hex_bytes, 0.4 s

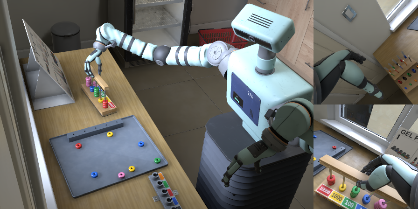R -228 981 1454, 21 90 -37, -87 0 -50, 18, tips 12 22 105, 18 52 106, 3 53 106. L 259 711 633, 0 100 0, 92 0 39, 81, tips 13 10 103, 18 -89 104, 3 -90 105. Base. Camera 1137, 4 62 79, 100 -6 0

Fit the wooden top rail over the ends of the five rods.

800800800800800800AD97F177480E80B86D81080083A804800800800800800800000800800800800800800800800800800800800
